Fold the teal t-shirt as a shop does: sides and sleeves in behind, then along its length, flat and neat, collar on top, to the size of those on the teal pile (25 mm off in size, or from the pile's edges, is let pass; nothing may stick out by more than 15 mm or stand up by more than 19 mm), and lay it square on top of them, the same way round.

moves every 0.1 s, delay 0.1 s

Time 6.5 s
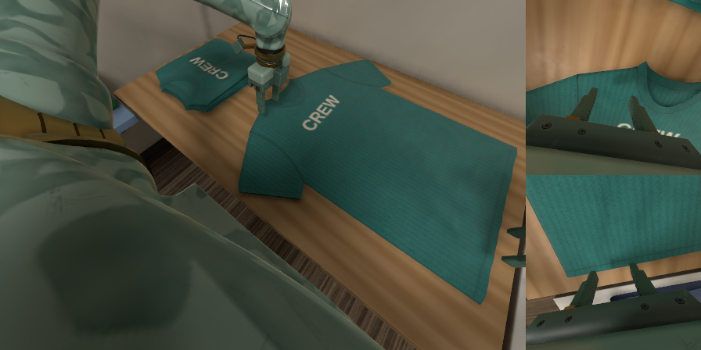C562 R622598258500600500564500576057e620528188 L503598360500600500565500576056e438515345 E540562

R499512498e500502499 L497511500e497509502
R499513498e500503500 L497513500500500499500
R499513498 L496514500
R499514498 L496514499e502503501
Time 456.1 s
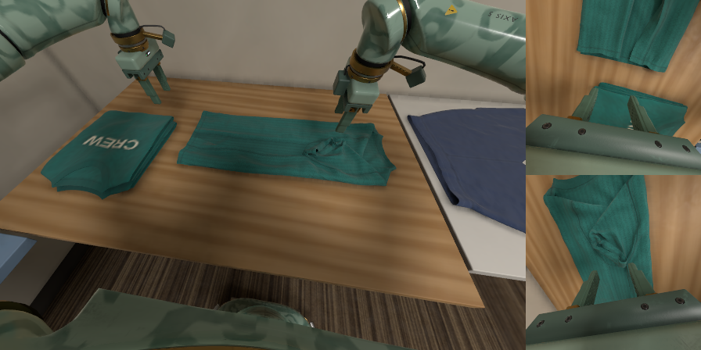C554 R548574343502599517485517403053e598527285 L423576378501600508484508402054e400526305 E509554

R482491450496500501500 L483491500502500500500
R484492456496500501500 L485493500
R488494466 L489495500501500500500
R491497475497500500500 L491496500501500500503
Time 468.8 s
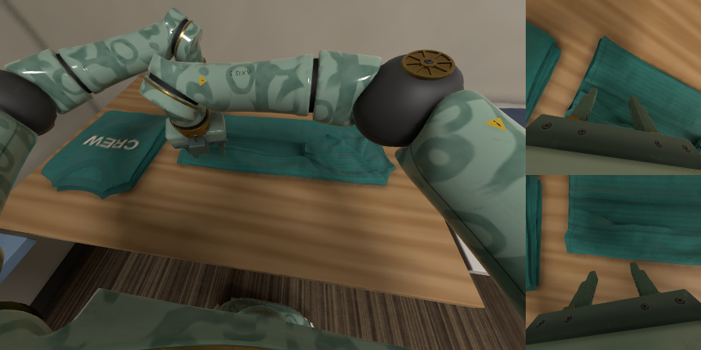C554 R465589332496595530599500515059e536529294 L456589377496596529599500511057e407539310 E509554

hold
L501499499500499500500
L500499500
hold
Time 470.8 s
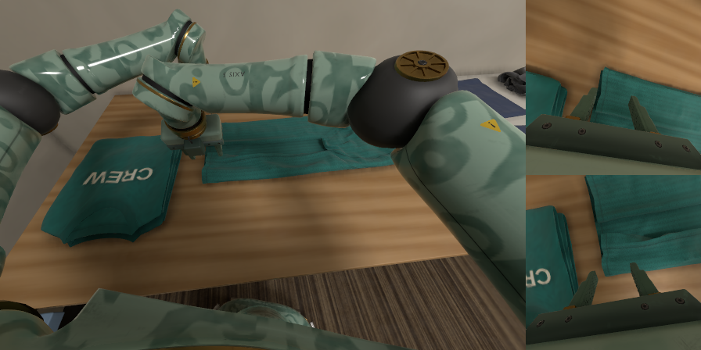C554 R464589331496595530599500515059e536529294 L457589377496595529599500515057e409539309 E509554

B500519487
B500510494
hold
hold
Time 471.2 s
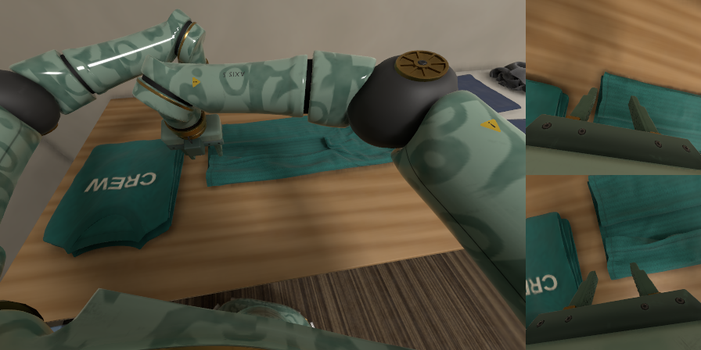C555 R464589331496595530599500515059e535529293 L457589377496596529599500515057e408539310 E509554

hold
hold
hold
R500502499 L500502499
R500505499 L500505499
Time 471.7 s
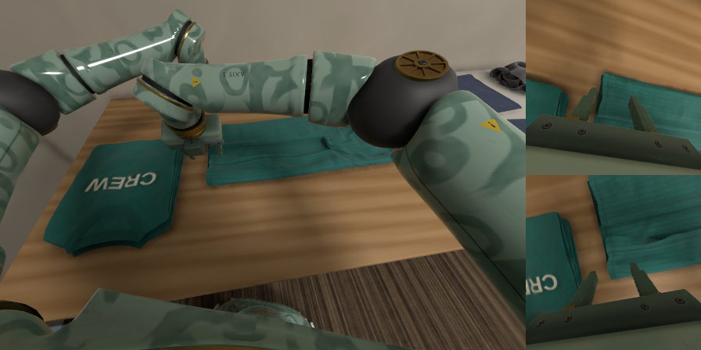C554 R464589331496595530599500515059e535529293 L457589377496595529599500515057e408539310 E509554

R500509500500500499500 L499509500500500499500
R500512500 L499512501
R500516500500500499500 L499516500500500499500
R501518500500500499500 L499518500501500498500
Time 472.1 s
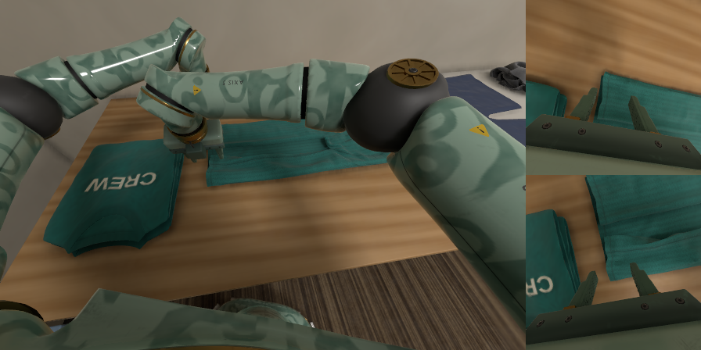C554 R464593331497595530599499515059e534531293 L457593377497596529599499515057e407542310 E509554

R501519500500500498500 L498519500
R500519499 L498519500
R500519499501501499500 L499519500500500499500
R501519500501501499500 L499519500500500498500
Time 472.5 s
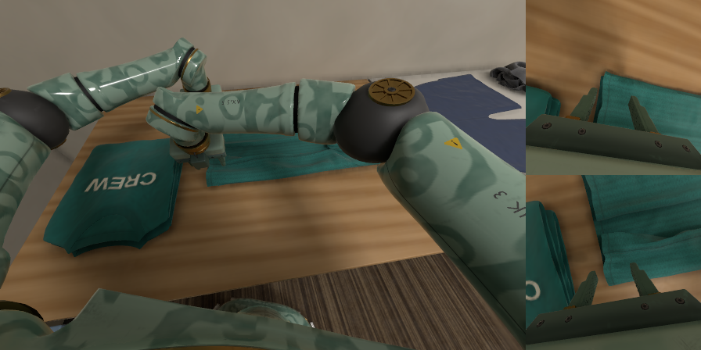C554 R464601331499596530599497515059e532536293 L456601377498595530599497515057e406547309 E509554

R500516500500500498500e496514498 L499517500
R500513499e498516498 L498514500501501499500
R500510500e499515499 L499510500
R501506500e499512500 L500506499500500499500
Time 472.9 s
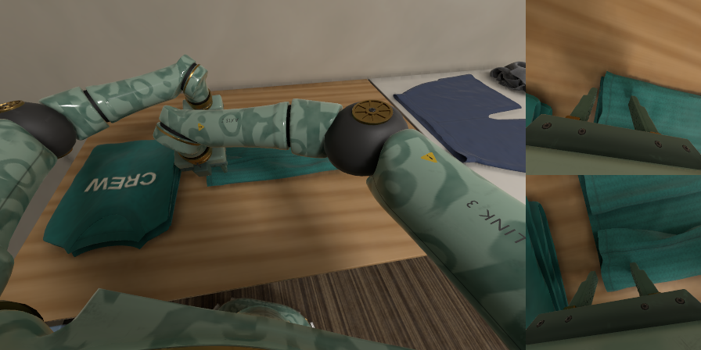C554 R464608331501596530599494514059e531542292 L456609377501595530599495514057e406551308 E509554

R500503499 L500503499
hold
hold
hold
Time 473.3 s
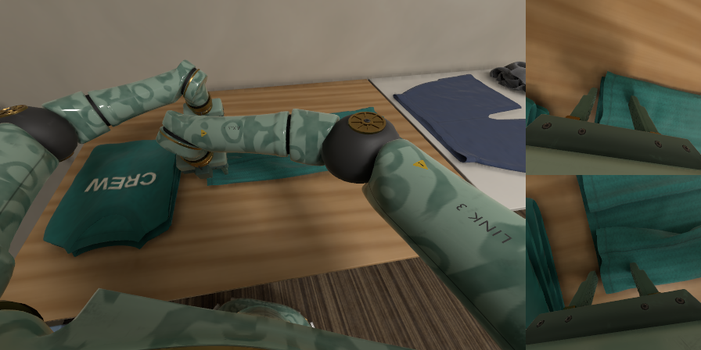C554 R464610331501595530599494514059e531545292 L455611377501595530599494514057e406552308 E509554

hold
R500500500 L500500500
R500501500 L500501500
R500502500 L501502500
R500502501 L501502501
R501502501 L500503501
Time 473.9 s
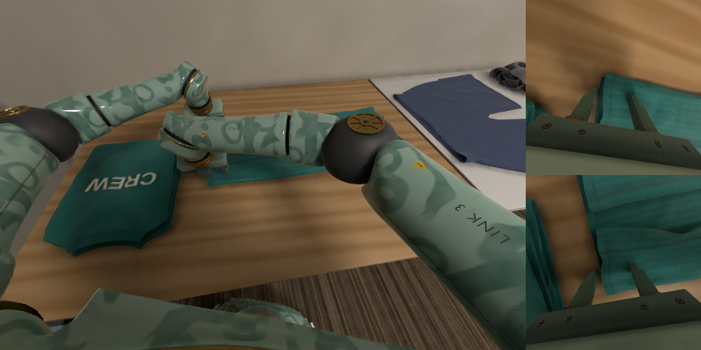C554 R464611332501595530599494514059e531545292 L455611378501595530599494514057e406553308 E509554

R501502500 L500503500
R501502500500501500494 L501503500500500500495
R501501500 L502502501
R502500500500500500494 L503503501500500500492
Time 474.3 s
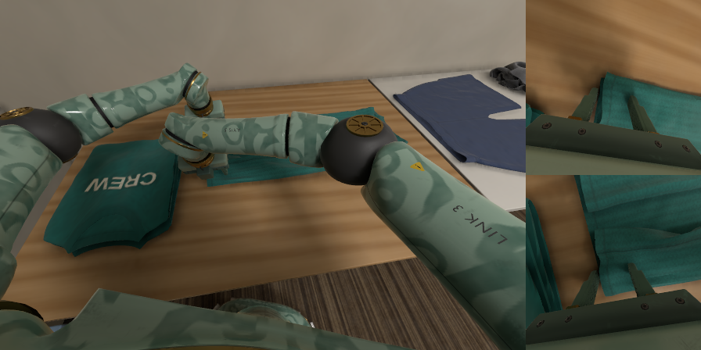C554 R465612332501595530599494514053e531546292 L456613378502595530599494514052e407553308 E509554

R504501501 L503503501
R504502501500500500494 L503503500500500500494
R504502501 L504503500
R504502501500500500494 L504503500500500500495
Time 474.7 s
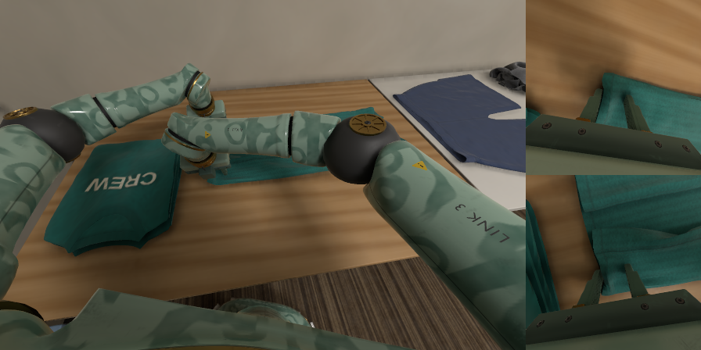C554 R466612332502595530599494514040e532546293 L457613379502595530599494514039e408554309 E509554

R504502501 L504503501
R504503501500500500494 L504503500500500501494
R504502501 L504503500
R504503501500500500494 L504504500499500500494
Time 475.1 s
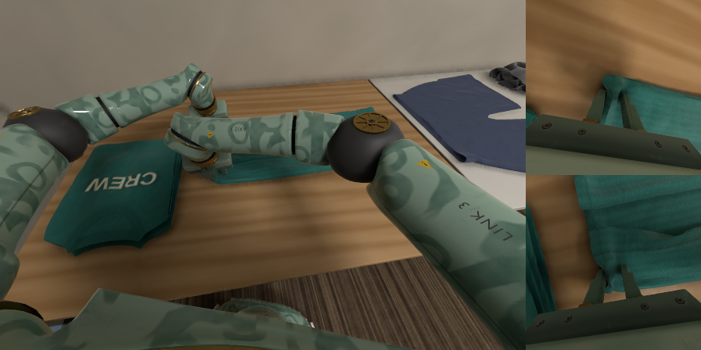C554 R467612333502595530599494514028e533546293 L458613379502595531599494514028e409554309 E509554

R504503501 L504504500499500500500
R504503501500500500494 L503503500500500501494
R505502501 L504504500
R505503501499500500494 L503504500499500500494
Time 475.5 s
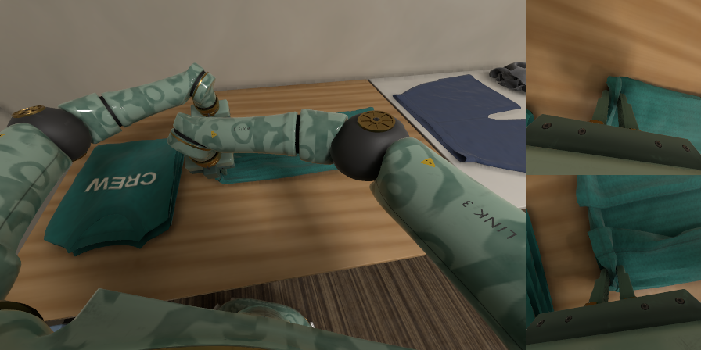C554 R469612333502595531599493514016e534545294 L460612379501595531599494514016e410554310 E509554

R505503502 L503504500
R504502502500501501497 L503504500499500500495
R504502501 L504503500
R503503501500500500497 L504504500500500500497
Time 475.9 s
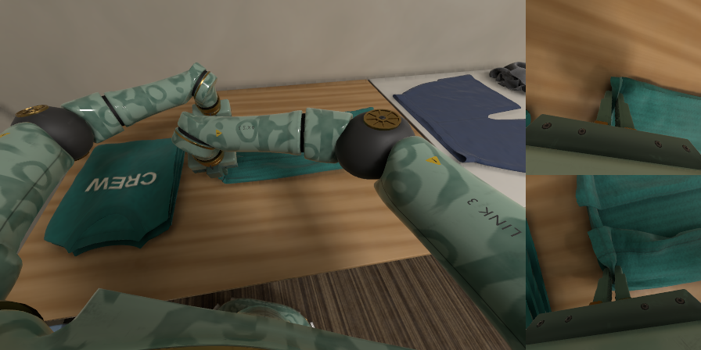C554 R470612333501595530599494514007e536545294 L461612379502595530599494514007e411554310 E509554

hold
L501503500
hold
R501503501500500500497 L501504500499500500497
hold
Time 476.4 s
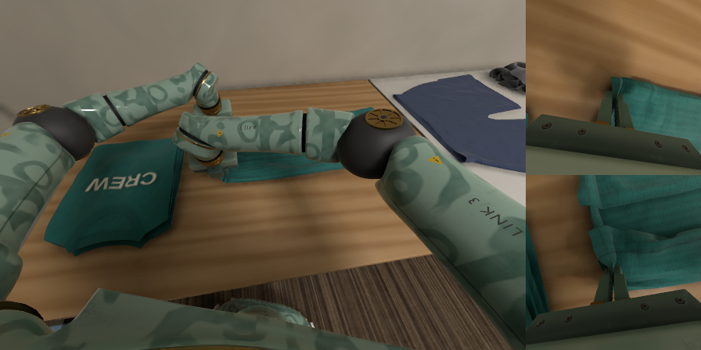C554 R471612333501595530599494514005e537545295 L462612380502595531599494514006e411554310 E509554

hold
R502500501 L501501500500500501500
R502496501500500501500 L501497500500500502500
R502491501500500503500 L502492500500500503500
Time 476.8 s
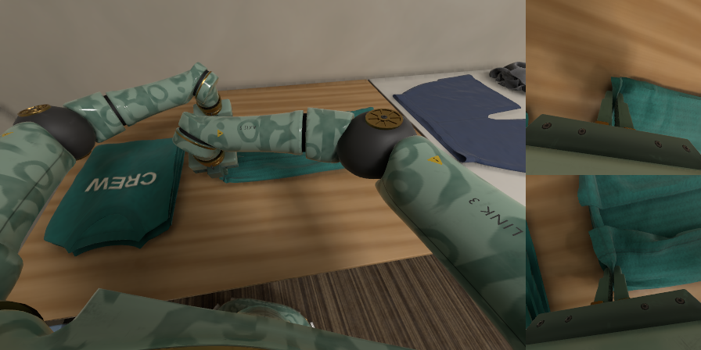C554 R471611333502595531599494514005e537545295 L462612380501595530599494514006e412553310 E509554

R502486500500500504500 L502487499501500504500
R502483499501500505500 L502483499501500505500
R503481500501500505500 L502480500501500505500
R504479500501500505500 L504479500501500505500
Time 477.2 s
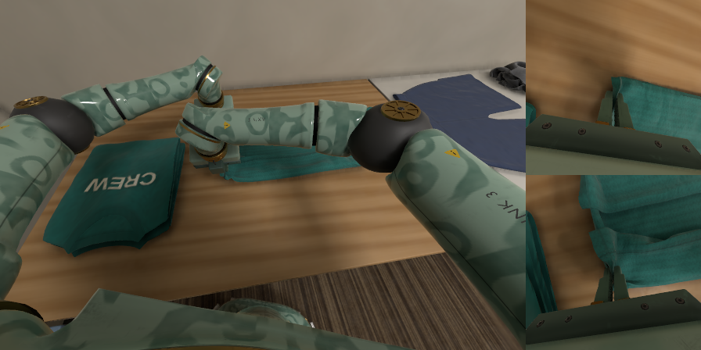C554 R472606333497595531599499514005e542543296 L463607379496595531599499514006e413550311 E509554

R505479500501500505500 L505479500502500505500
R505480500502500504500 L505479500502500505500
R505480501502500504500 L506480500501500505500
R506480501502500505500 L507480500502501505500
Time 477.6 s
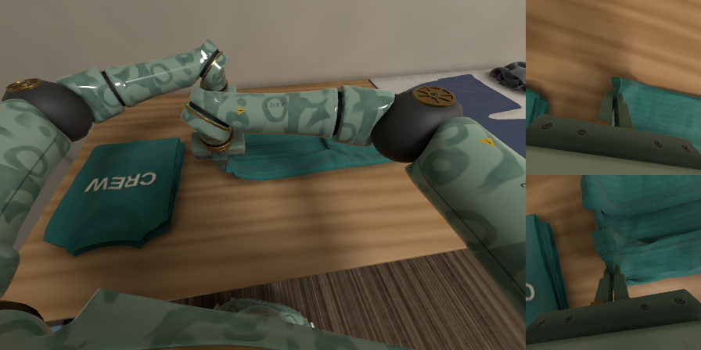C554 R473598333490594533599505514005e548539297 L464599380489594534599506514006e416544313 E509554

R508480501502500505500 L507480500502501505500
R508481500502500504500 L508480500502500504500
R508482500501500504500 L508481501502500504500
R509482501501501504500 L509482501502500504500
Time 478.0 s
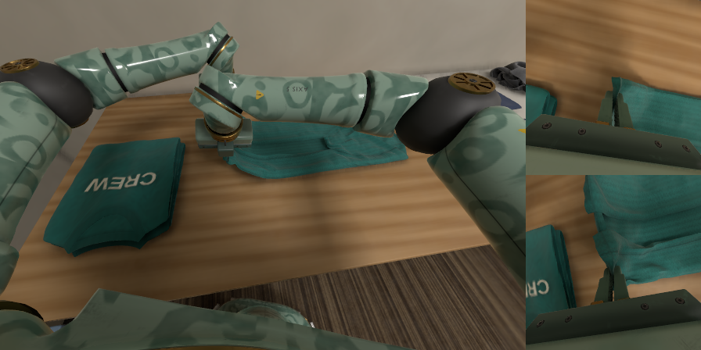C554 R476589334484592536598511514005e555536297 L467590380484592536598512514006e420538314 E509554

R510482501501501504500 L510482501501500504500e515481502
R510482501501500504500 L511482501501500504500
R511483501502500504500 L511482501502500504500
R511485501501500504500 L510485500501501504500
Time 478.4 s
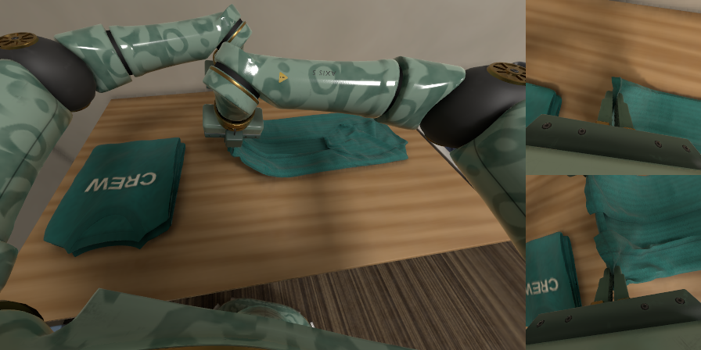C554 R481582334479590538598517514005e562533297 L472583381478590538597517514006e426531315 E509554

R509488501501500503500 L509487501501501503500
R506491501501500502500 L507491500501500502500
R505493500 L505493500
R503496499500500501500 L502496500500500501500
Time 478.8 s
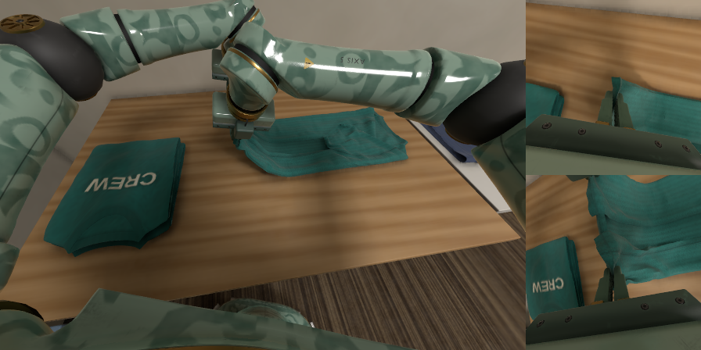C554 R484577335475588540597521514005e568532297 L476577381475588540597522514005e432527315 E509554

hold
R500500500
hold
hold
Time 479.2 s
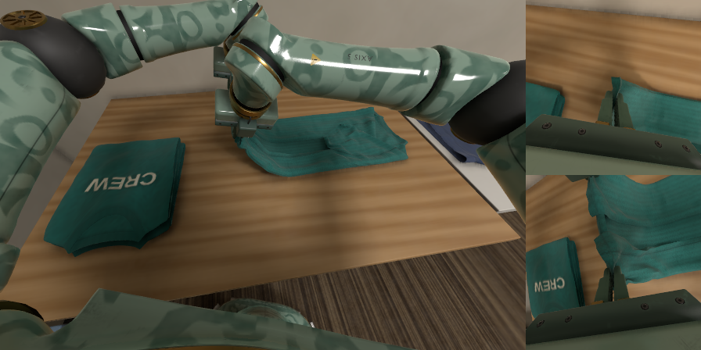C554 R485576335474588540597522514005e569532296 L476576381474588540597522514005e433527315 E509554

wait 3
B502495500
B504486500
B507475500
B510465499
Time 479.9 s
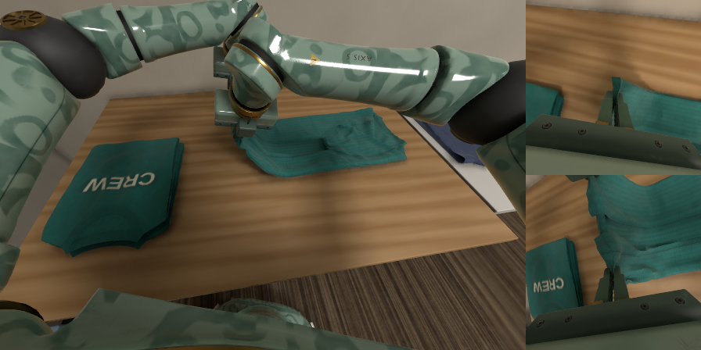C554 R485576335475588540597521514005e570532296 L476577381474588540597522514005e434527315 E509554

B513456499
B516450500
B517444500
B518440499
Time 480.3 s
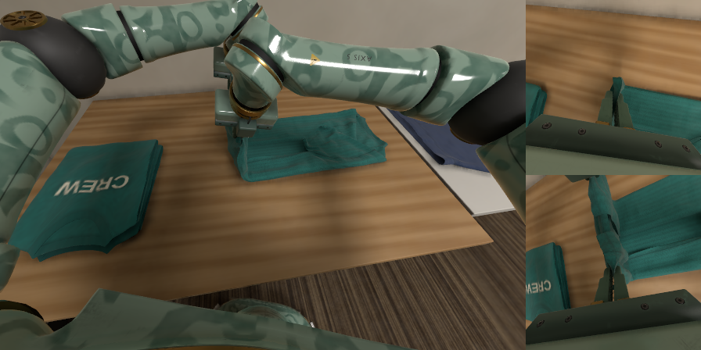C554 R485576335474588540597522514005e569532297 L476576381474588540597522514005e433527316 E509554

B519437499
B520435499
B519437499
B518440499
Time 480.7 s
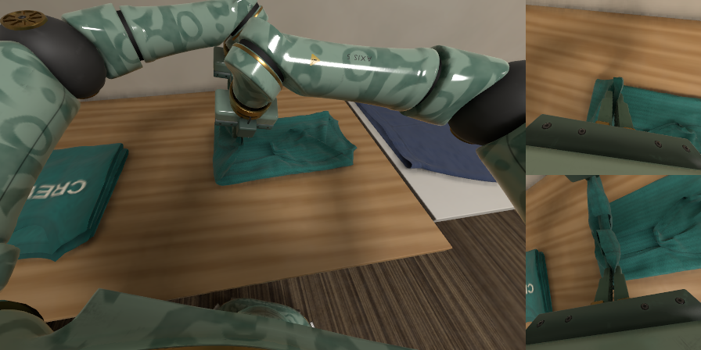C554 R485576335474588540597522514005e569532296 L476576381474588540597522514005e433527315 E509554

B517443500
B515449500
B513456499
B511465499
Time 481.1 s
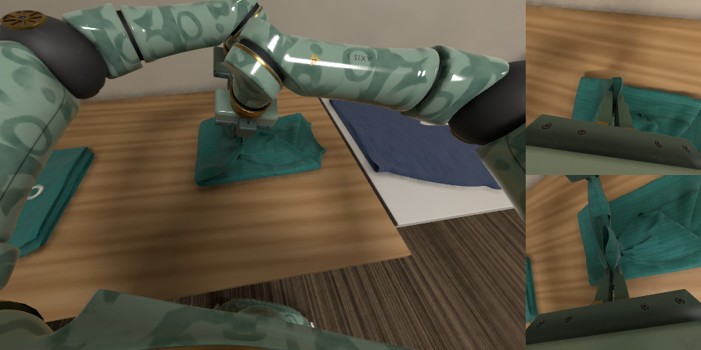C554 R485576335474588540597522514005e569532296 L476576381474588540596522514005e432527315 E509554

B508475500
B505485500
hold
hold
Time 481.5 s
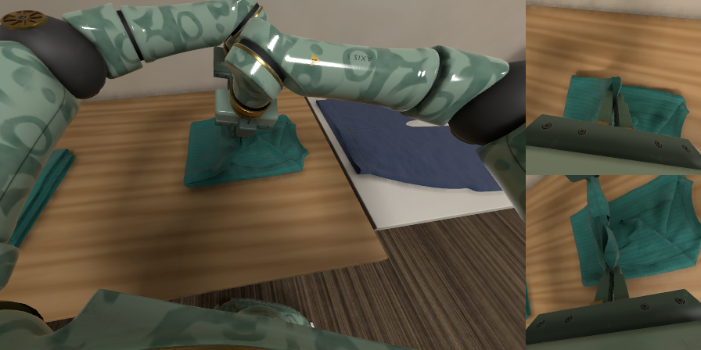C554 R485576335474588540597522514005e569532296 L476577381474588540596523514005e432527315 E509554

hold
hold
hold
hold
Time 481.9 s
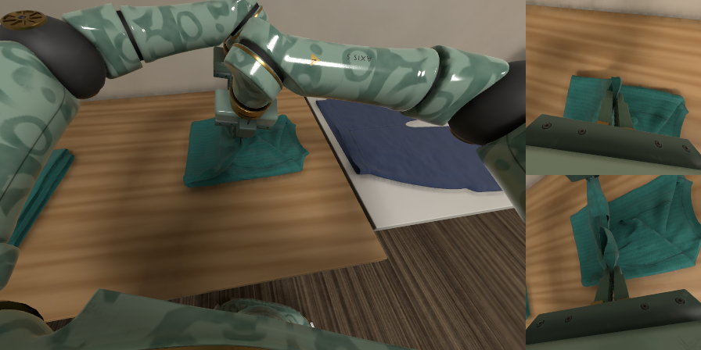C554 R485576335474588540597522514005e569532296 L476576381474588540597522514005e433527315 E509554

hold
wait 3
R499499499 L499499499
R498499499 L498499499 B501499500
R496499498 L496499499 B501497500
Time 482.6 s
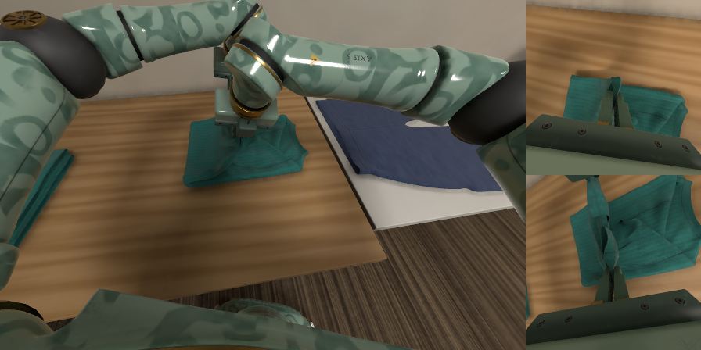C554 R485576335474588540597522514005e569532296 L476576381474588540597522514005e433527315 E509554

R494500498 L494499498 B502494500
R492499497 L492499497 B503492500
R490499497 L490499498 B504490500
R488500497 L488500498 B504489500
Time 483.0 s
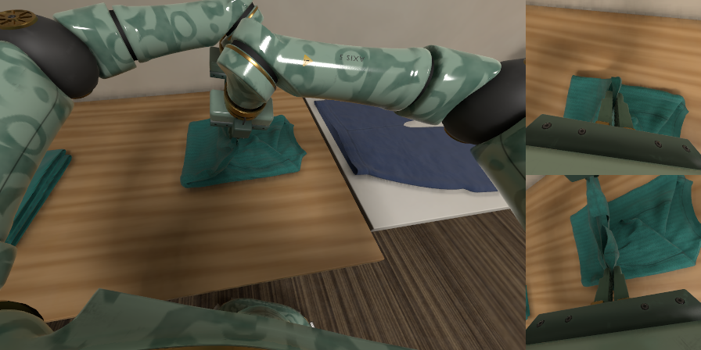C554 R483576335474588540597522514005e567532297 L474576381474588540597522514005e430527315 E509554

R487500497 L487499497 B504487500
R486499496 L486499496 B505486500
R486499496 L485499496 B506486501
R485499497 L485499497 B506486500
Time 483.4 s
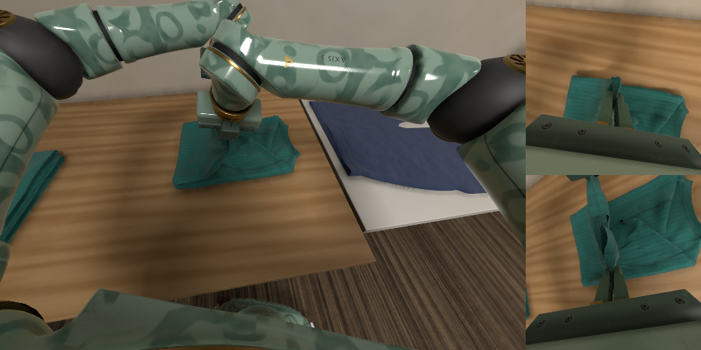C554 R477576334475588540597522514005e561531297 L468576380474588540597522514005e424526314 E509554

R484499496 L484500496 B505485500
R485499495 L485499496 B505485500
R486499495 L487498496 B505486500
R486500497 L487499497 B505487500
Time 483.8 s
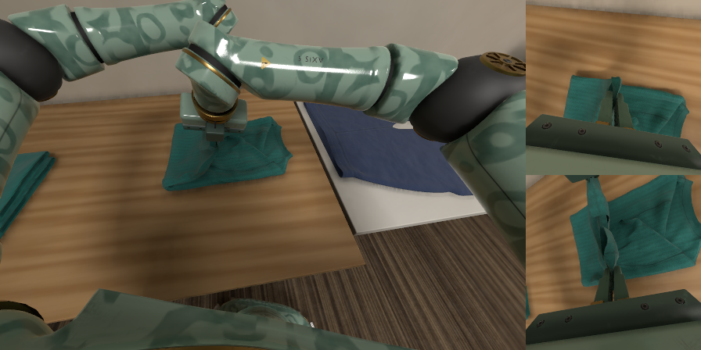C554 R471576332475588540597522514005e555531297 L461577379474588540597522514005e418526313 E509554

R488500497 L487500497 B504488501
R490499497 L490499497 B504490500
R492499497 L492499497 B503492500
R493499498 L494499498 B502494500
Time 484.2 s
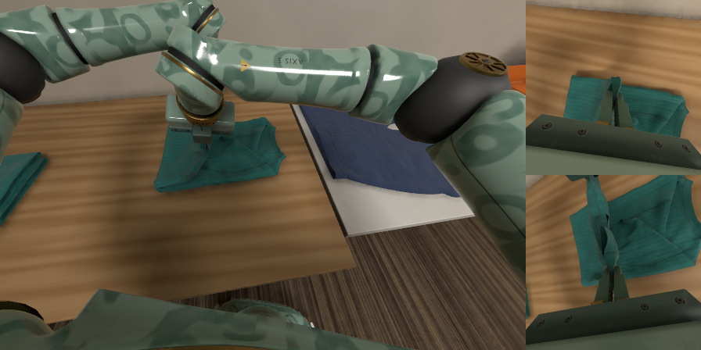C554 R465576331475588540597522514005e550531297 L456576378474588540597522514005e413526311 E509554

L495500499 B502496500
R498499498
hold
hold
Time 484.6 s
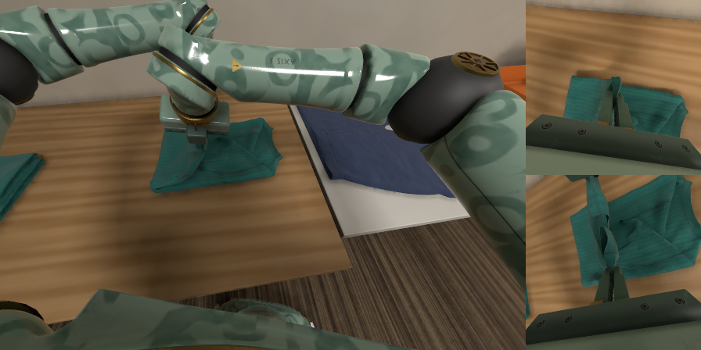C554 R464576331474588540597522514005e548531297 L454577377474588540597522514005e411526311 E509554

R500499499
hold
hold
hold
R502501499500500501500 L502501500500500501500
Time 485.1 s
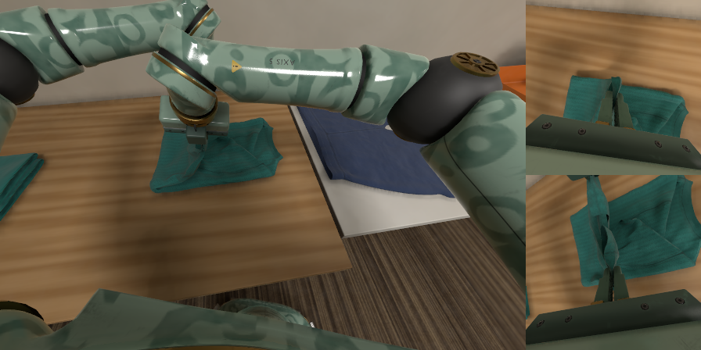C554 R463576331474588540597522514005e548531297 L454577377474588540597522514005e411526311 E509554

R504503500 L504503500
R507506501500500502500 L507506500500500502500
R510508502500500503500 L509508501500500503500
R512511502499500504500 L512511502500500504500
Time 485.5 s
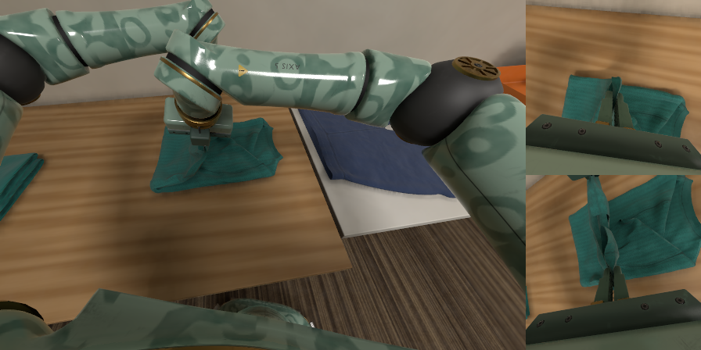C554 R465577331473588540596523514005e551532297 L456578377473588540596524514005e413527311 E509554

R514513502499500505500 L514512502500500505500
R514513502499500505500 L515513502499500505500
R514513502500500505500 L514513502499500504500e523499505
R514513502500500505500 L514514502500500504500
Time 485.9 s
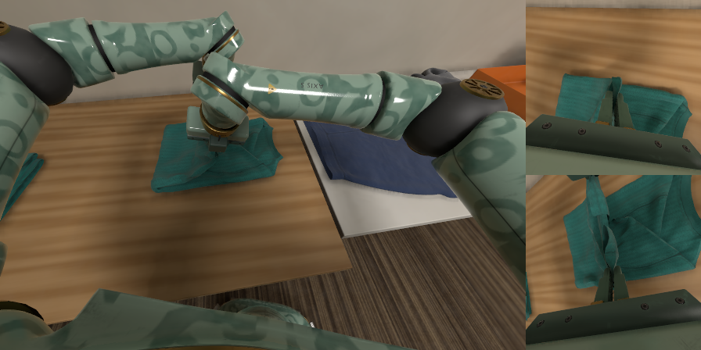C554 R471583332467586539595530514005e559539297 L462583378467586539594530513005e422529314 E509554

R514513501499500505500 L514512501500500504500
R514513502499500504500 L514514501500500505500
R513514502499500504500 L514513502500500504500
R514514502500500504500 L514514502500500504500
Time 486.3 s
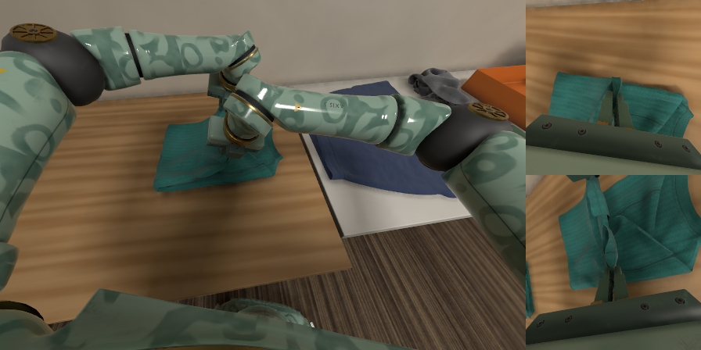C554 R477589333462584538592536513005e568546296 L468590379462584538592536514005e431530316 E509554

R514513502500500504500 L514514502500500504500
R514514502499500504500 L514514501500500504500e526504500
R514514501499500504500 L514514501499500503500
R514514501500500504500 L514513502499500503500
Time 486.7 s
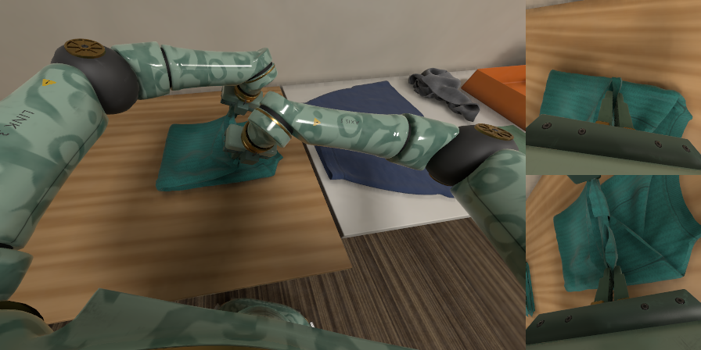C554 R483595334457582537590541513005e575552294 L474596380456582538590542514005e442534316 E509554

R513514502500500503500 L513513501500500503500
R511513502499500503500 L512512501500500503500
R510510501499500503500 L510510501500500503500
R508507500500500502500 L507508500
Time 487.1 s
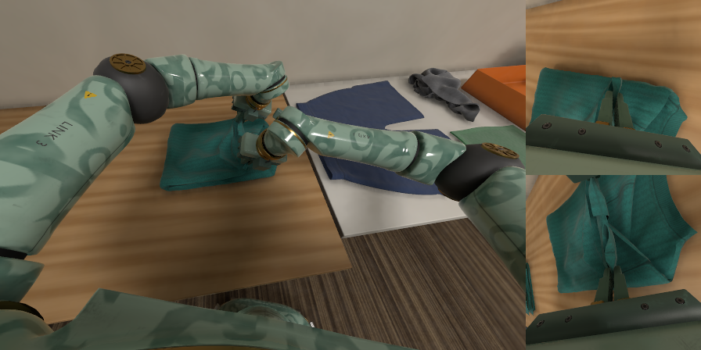C554 R488602335453580537588546513005e582558291 L479602381453580537588546513005e452538315 E509554

R505505500 L505505500500501502500
R502502500500500501500
L501500500500500500500
hold
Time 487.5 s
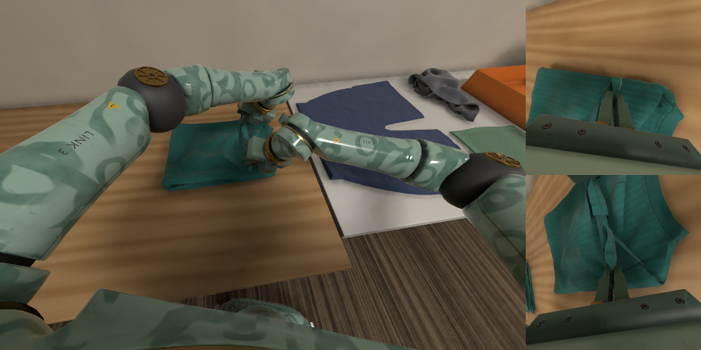C554 R491604335451579537587548513005e584561289 L482605382451579537587548512005e457541314 E509554

hold
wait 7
R501499500 L501500499
R503500500 L503500499
R505501500 L505501500
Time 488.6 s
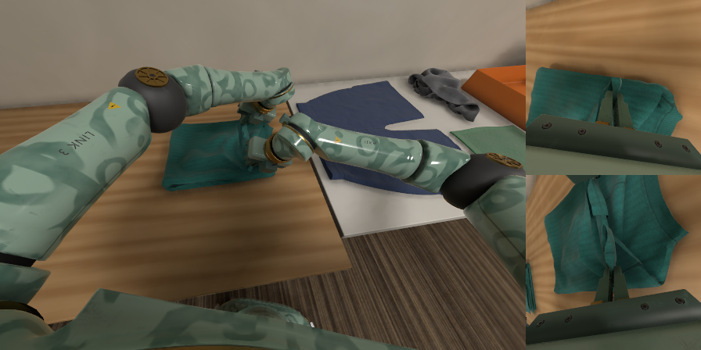C554 R491604335451579537587548513005e585561289 L482605382451579537587548513005e457541314 E509554

R506501500 L506501501
R507501500 L507501501
R506501500 L507501500
R505501500 L505501500
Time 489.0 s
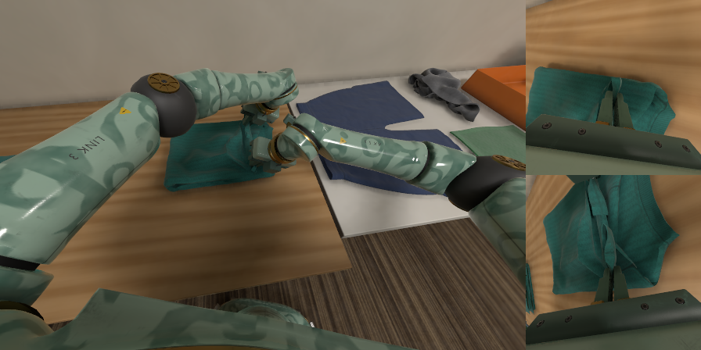C554 R494605336451579537587548513005e587561288 L485605382451579537587548513005e461543313 E509554

R504500500 L504501500
R502500500
hold
hold
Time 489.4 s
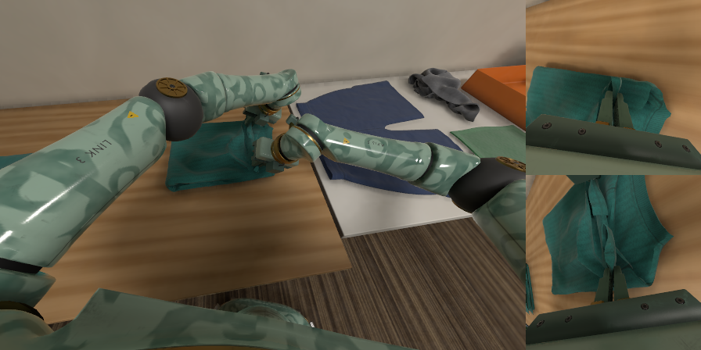C554 R495605336451579537587548513005e588561287 L486606382451579537587548513005e463544312 E509554

hold
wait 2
R500499500501500500508 L500499500500500500507
R500499500501500499510 L500499500500500500510
R500499499500500499504
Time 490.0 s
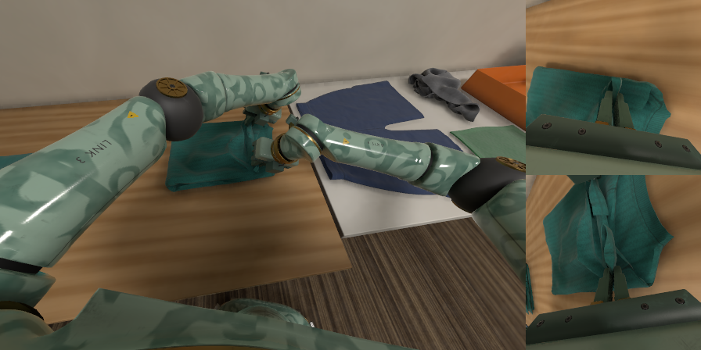C554 R495605336451579537587548513015e588561287 L486606382451579537587548513016e464544312 E509554

R500499499 L500499499
R501499499500500499506 L501498499500499499500
R502499500500500499512 L501498500501499499506
R502499500501500498500 L502499500501500498500
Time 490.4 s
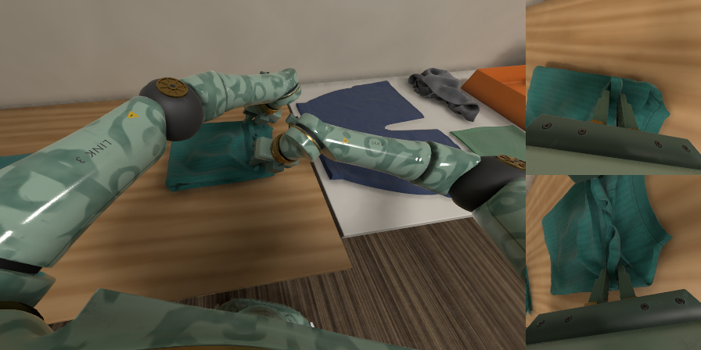C554 R495605336452580537588546513021e588561288 L486606382452580536587547513022e464544312 E509554

R504499500501500497500 L504499501501500497500
R506499500501500495500 L507498501501500495500
R509499501501500495504 L509499501501500495504
R511499501501500495500 L510499501501500495500
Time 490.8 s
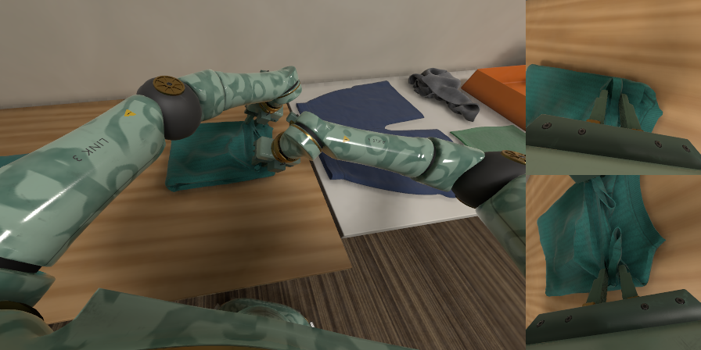C554 R497605336457582538590542513025e588559288 L488605383456581538590542514026e463543312 E509554

R513499501501500495500 L512499501500500494500
R513499502501500494500 L513499501501500494500
R513499502501500494500 L513499501501500494500
R514499502501500494500 L514498502501501494500
